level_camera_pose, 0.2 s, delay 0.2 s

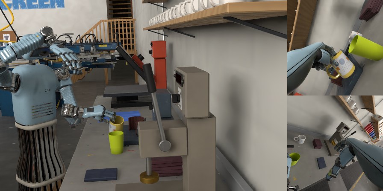R -373 171 1617, 0 100 0, 75 0 -66, 108, tips 16 23 126, 25 155 127, 7 155 127, -11 156 122, -28 156 103. L -217 491 1788, 42 77 47, -91 39 16, 0, tips 16 -85 124, 25 -101 127, 6 -102 127, -10 -65 58, -22 -63 51. Camera 643, -1 19 98, 100 4 0
R407543654500600500575500434108t500500500i500500500m500500500r500500500l500500500 L446623697542577547409539516000t500500500i500500500m500500500r500500500l500500500

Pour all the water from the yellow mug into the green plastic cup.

L446622696542573554410538520000t502491496i500507498m499508496l501500500
